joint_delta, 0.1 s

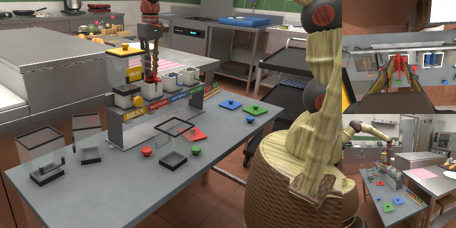R joints -14 16 20 78 0 67 11, 633 151 270, -1 0 -100, 5 -100 0, 30. Torso joints 110. Base. Camera -149 815 566, 64 -64 -43, -70 -72 3

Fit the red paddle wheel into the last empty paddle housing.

R500501508508500482500495 B500500500
